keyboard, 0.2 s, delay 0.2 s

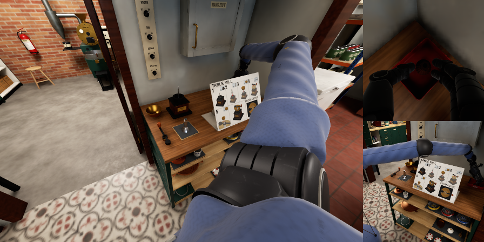R 534 507 1140, 17 89 43, 94 -1 -35, 40, tips 0 -32 176, 15 30 178, -15 30 178. Base. Head -46 40. Camera 576, 0 65 76, 100 0 0

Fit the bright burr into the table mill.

> a3 r5 s4
